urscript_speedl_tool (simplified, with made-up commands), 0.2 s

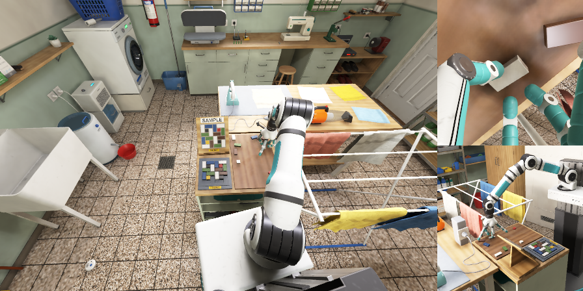R 325 844 700, 0 100 0, 98 0 -21, 34, tips 0 -25 147, 109 -35 133, 15 20 147, -14 20 146, -112 -36 130. Base. Camera 885, 0 78 63, 100 0 0

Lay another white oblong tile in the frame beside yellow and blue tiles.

speedl(in_tool([-0.003, -0.003, 0.000, 0.00, 0.00, 0.00]), a=5)
rq_move(201)
set_thumb([0.000, 0.000, 0.000])
set_index([0.000, 0.000, 0.000])
set_middle([0.000, 0.000, 0.000])
set_ring([0.000, 0.000, 0.000])
set_little([0.000, 0.000, 0.000])
set_base([0.000, 0.000, 0.00])
